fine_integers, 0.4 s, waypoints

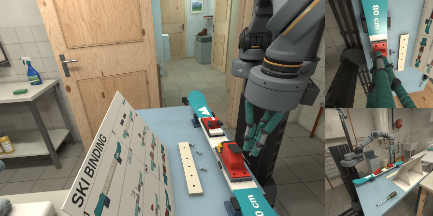R 581 300 165, 0 -11 -99, 100 7 -1, 9. Base. Camera 960 476 471, -49 -75 -45, -81 58 -7
58102,30036,16470,20882,22477,-1285,949,0,0,0

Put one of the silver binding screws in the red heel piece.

57901,29954,10486,21664,22490,-1473,0,-5,-13,-1
